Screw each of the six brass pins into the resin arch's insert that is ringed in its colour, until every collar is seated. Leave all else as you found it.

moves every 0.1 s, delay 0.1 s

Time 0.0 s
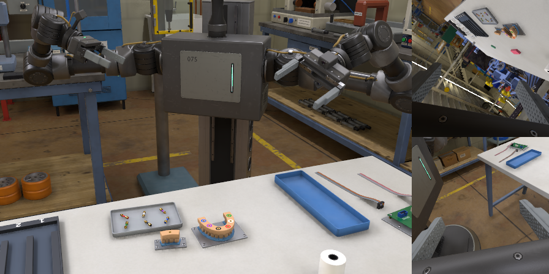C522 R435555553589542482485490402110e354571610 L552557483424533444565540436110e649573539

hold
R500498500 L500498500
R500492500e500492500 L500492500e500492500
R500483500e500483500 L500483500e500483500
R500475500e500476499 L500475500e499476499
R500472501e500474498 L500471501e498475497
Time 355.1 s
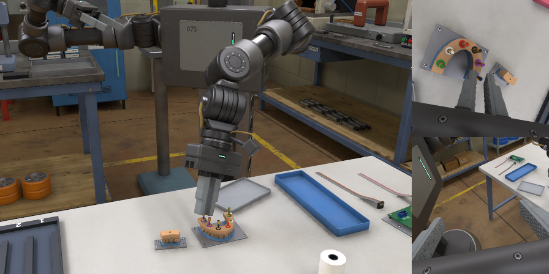C522 R435530553589542482484490402110e354546610 L499603424482588457429458444012e549524502

L501499500511445527500
L500499500511445527500
L500500500511445527500
L500499500511445527500
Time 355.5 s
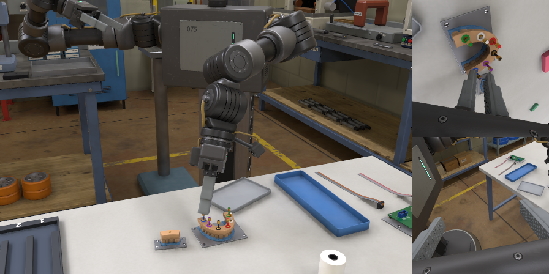C522 R435530553589542482484490402110e354546610 L499603424482588456513458410012e551530501

L501500500512445527500
L500500500512445527500
L500500500511446527500
L499500501511445527500
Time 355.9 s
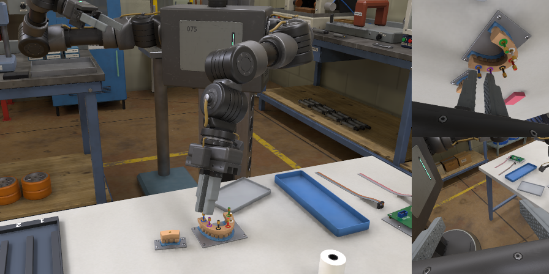C522 R435530553589542482484490402110e354546610 L499603424482588457581489442012e551535500

L500500500511445527500
L500500500511445527500
L500500500511445527500
L500500500511446527500
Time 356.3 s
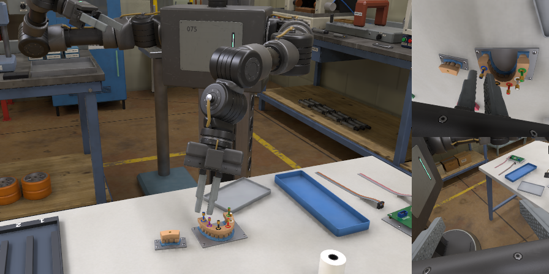C522 R435530553589542482485490402110e354546610 L499603424482588456597522503012e551538500

L500500500511445527500
L501500500512445527500
L500500500512445527500
L500500500511445527500
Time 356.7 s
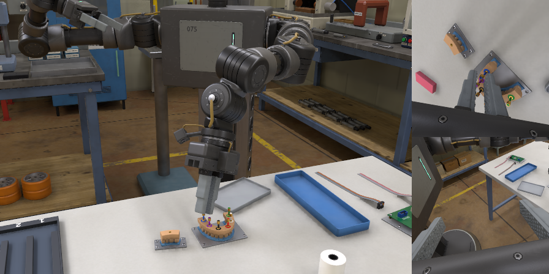C522 R435530553589542482485490402110e354546610 L499603424482588457548547575012e551543500

L500500501511445527500
L500500501511445527500
L500500500511445527500
L500500500512445527500
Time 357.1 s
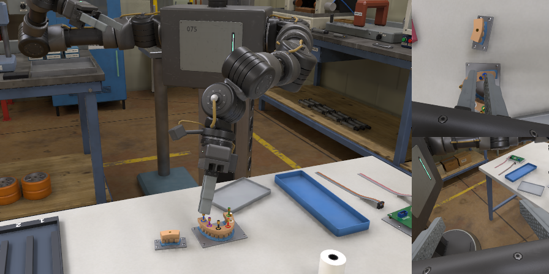C522 R435530553589542482485490402110e354546610 L499603424482588456468537587012e552547500

L500500500512445527500
L500500500511445527500
L500500500511445527500
L500500500511445527500
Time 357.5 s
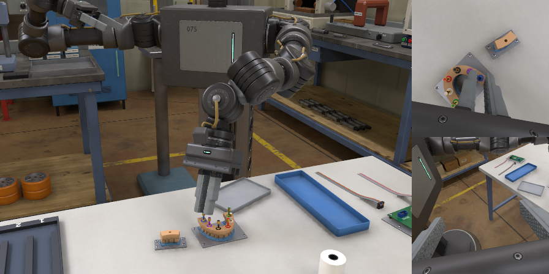C522 R435530553589542482484490402110e354546610 L499603424482588457410503543012e551551501

L500501500511445527500
L500502500511445527500
L500502500511445527500
L500502500510448526497
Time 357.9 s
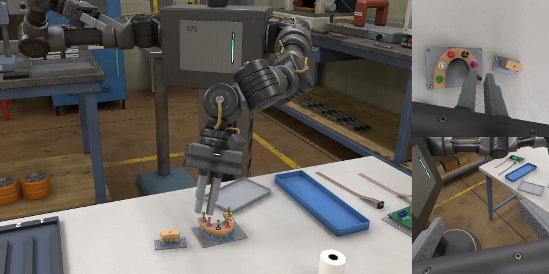C522 R435530553589542482484490402110e354546610 L499603424482588457410467470012e551556501

L500501500506466517497
L501501500503486507497
L500500500500499501497
hold
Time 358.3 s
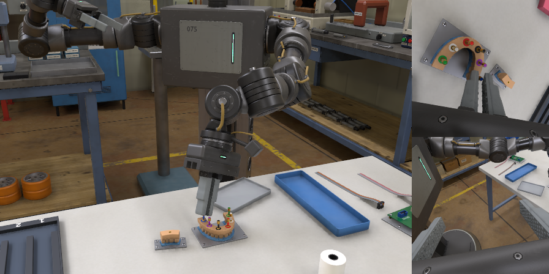C522 R435530553589542482485490402110e354546610 L499604424482588457429458443007e551559502

hold
hold
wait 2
L500500500496520490500
L500500500492541480500
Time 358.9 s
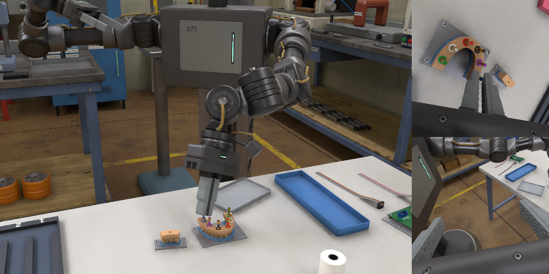C522 R435530553589542482485490402110e354546610 L499604424481588457428458445006e551559502

L500500500489554473500
L500500500489555473500
L500500500489554473500
L500500500489554473500
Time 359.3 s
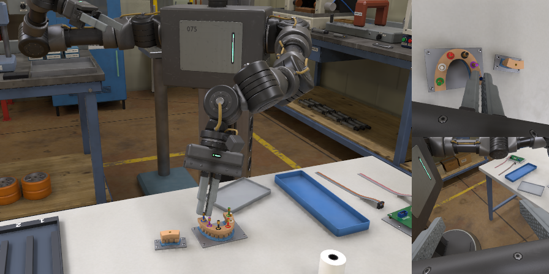C522 R435530553589542482484490402110e354546610 L499604424482588457402481502006e551555501

L500499500489555473506
L500499500489555474500
L500499500489555473500e500487498
L500499500488555473500
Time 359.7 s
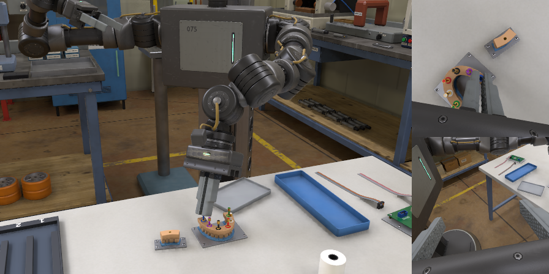C522 R435530553589542482484490402110e354546610 L499604424482588457429518568005e551550501

L500499499488554473500
L500500499488555473500
L500500500488554473500
L500500500488555473500
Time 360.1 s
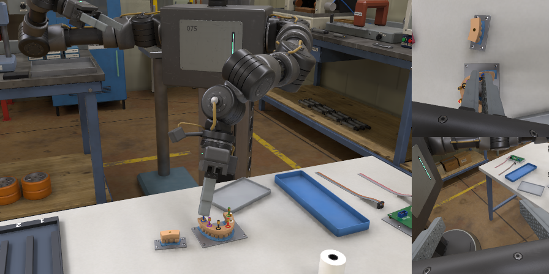C522 R435530553589542482485490402110e354546610 L499604424482588457513546588006e551545500

L500500500489554473500
L500500500489555473500
L500500500489555473500
L500500500489555473500
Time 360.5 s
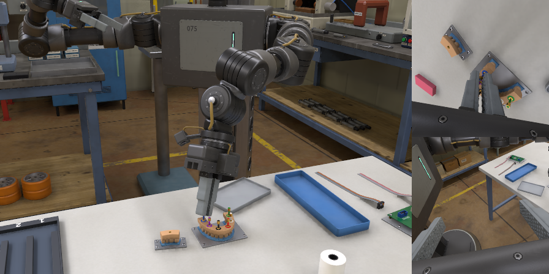C522 R435530553589542482484490402110e354546610 L499604424482588457580539545006e551542500

L500499500489554473500
L500499500488555474500
L500499500489555474500
L500499500489555474500
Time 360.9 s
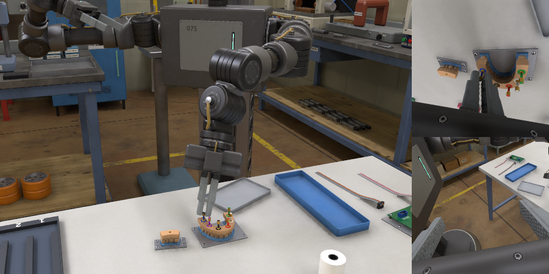C522 R435530553589542482484490402110e354546610 L499604424482588457596506473005e552538500

L500499500489554473500
L500499500488554473500
L500500500488555473500e499485501
L500500500488555473500
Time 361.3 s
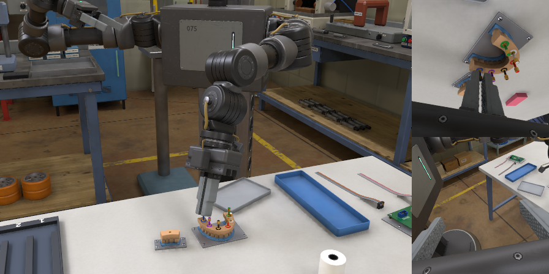C522 R435530553589542482484490402110e354546610 L499604424482588457558474423006e551535500

L500500500489555473500
L500500500489555473500
L500500500489555473500
L500500500488555473500
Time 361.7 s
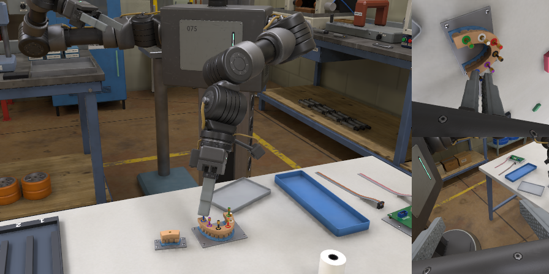C522 R435530553589542482485490402110e354546610 L499604424482588457480454413006e550529501

L500500500488554474500
L500500500489551475510
L500500500493535483506
L500499500497517491500
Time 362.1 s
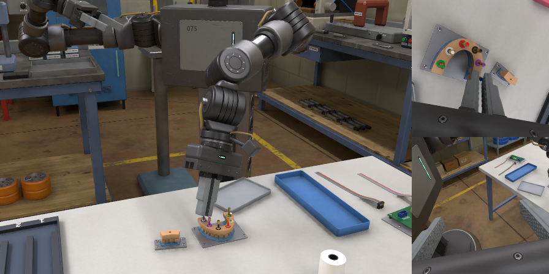C522 R435530553589542482485490402110e354546610 L499604424482588456413465466006e548523503

hold
hold
L501500500
hold
hold
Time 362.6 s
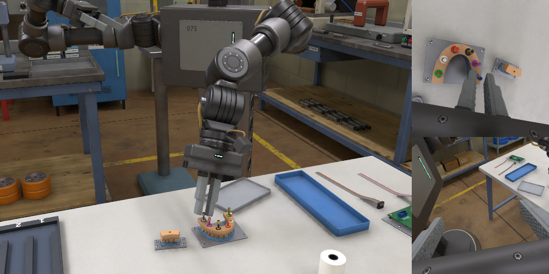C522 R435530553589542482484490402110e354546610 L499604424482588457409469474012e548523503

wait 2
L500499500504480510500
L500498500508459520500
L500498500511446527500
L500498500511445527500
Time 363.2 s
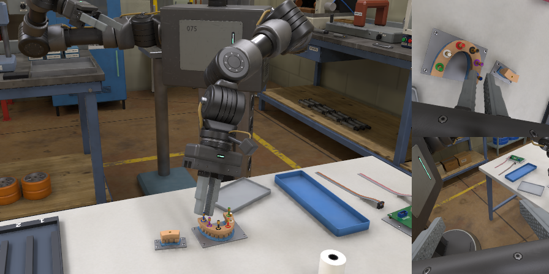C522 R435530553589542482485490402110e354546610 L499603424482588457429458443012e549525502

L501498500511445527500
L500498500511445527500
L500499500511445527500
L500500500511445527500
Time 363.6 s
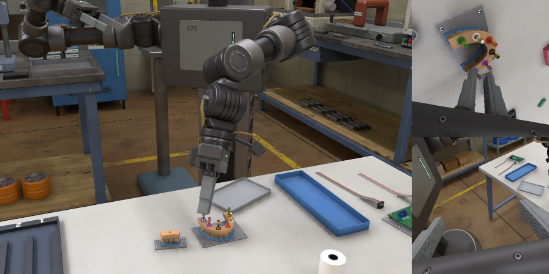C522 R435530553589542482485490402110e354546610 L499603424482588457503456410012e551530501

L500500500511446527500
L501500500511445527500
L500500500511445527500
L500501501511445527500
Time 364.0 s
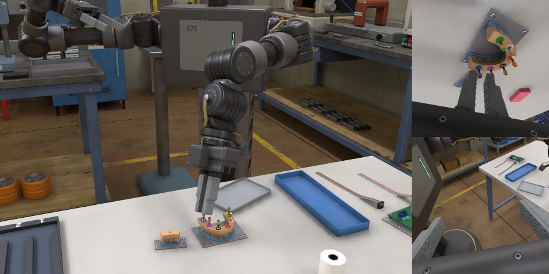C522 R435530553589542482484490402110e354546610 L499603424482588457568479429012e551534500

L500500500511446527500
L500500500511445527500
L500500500512445527500
L500500500511445527500
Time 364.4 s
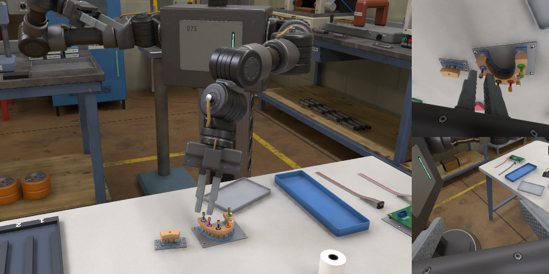C522 R435530553589542482485490402110e354546610 L499603424482588457598522503012e551539500

L500500500511445527500
L500500500511445527500
L500500500511445527500
L500500500511445527500
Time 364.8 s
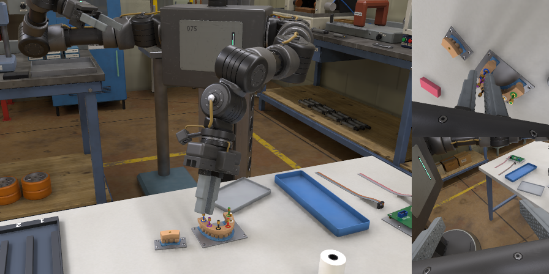C522 R435530553589542482485490402110e354546610 L499603424482588457565544562012e551542500

L500500501511445527500
L500500501512445527500
L500500500512445528500
L500500500511445527500
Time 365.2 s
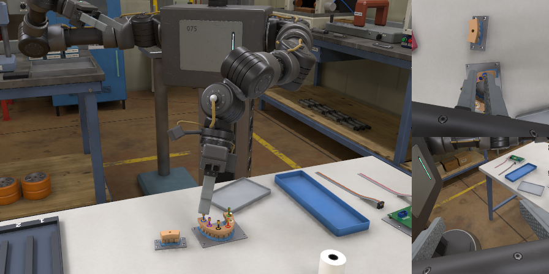C522 R435530553589542482485490402110e354546610 L499603424482588457488542590012e551546500

L501500500511444527500
L500500500511445527500
L500501500511446527500
L500502500511445527500
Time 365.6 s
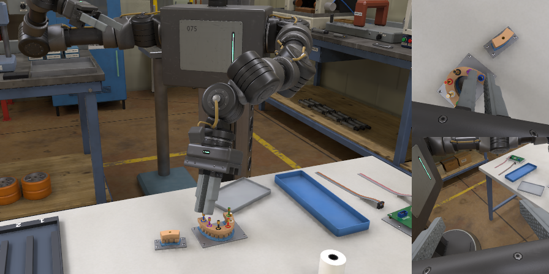C522 R435530553589542482484490402110e354546610 L499603424482588457420512558012e551550501

L500503500511445527500
L500503500510448526497e500512502
L500502500507466517497
L500500500503487507497
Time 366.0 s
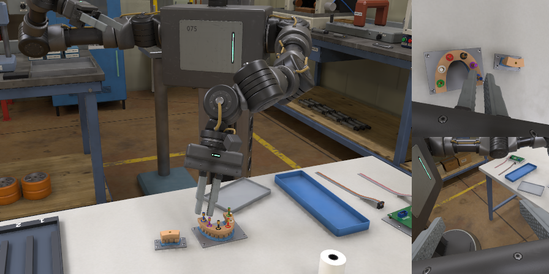C522 R435530553589542482484490402110e354546610 L499604424482588457404475490010e552555501

hold
hold
L500499500500500500497
hold
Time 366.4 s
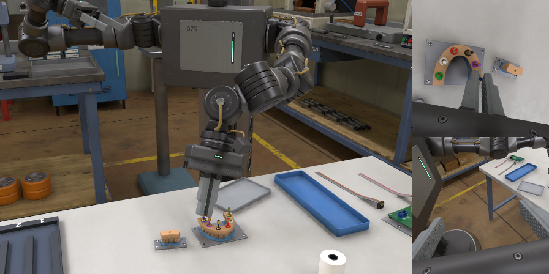C522 R435530553589542482485490402110e354546610 L499604424482588457407470478006e551555501

hold
L500499500499500500506
hold
L500499500497511495500
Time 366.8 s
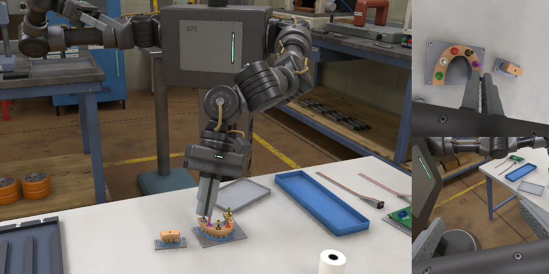C522 R435530553589542482485490402110e354546610 L499604424482588457407470477006e551555501

L500499500494531485500
L500499500491547477500
L500500500489554474500
L500500500489555474500
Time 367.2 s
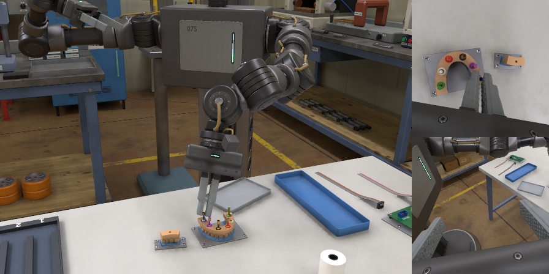C522 R435530553589542482485490402110e354546610 L499604424482588457402486512005e551553501

L500500500489555473506
L501500500488555473500
L501500500488555473500
L501499500488555473500
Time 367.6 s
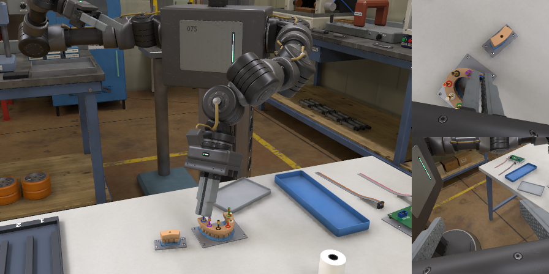C522 R435530553589542482484490402110e354546610 L499604424481588457437523574006e551549500

L501499500488554472500
L500499500488554472500
L500499500488555473500
L500499500489554473500
